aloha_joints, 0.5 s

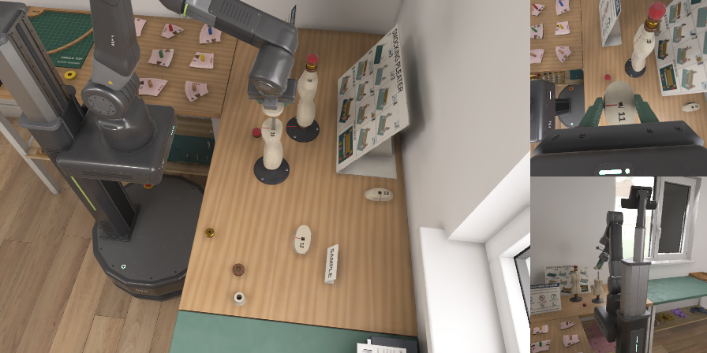R joints 7 24 86 29 75 75, 494 -2 317, 1 47 -88, 100 -2 0, 57. Torso joints 502. Base. Camera 541 -737 1096, -5 54 -84, 99 11 1
[0.115, 0.423, 1.500, 0.509, 1.309, 1.317, 0.51, 0.502, 0.000, 0.000, 0.000]

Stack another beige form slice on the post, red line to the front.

[0.117, 0.479, 1.547, 0.524, 1.219, 1.262, 0.41, 0.502, 0.000, 0.000, 0.000]
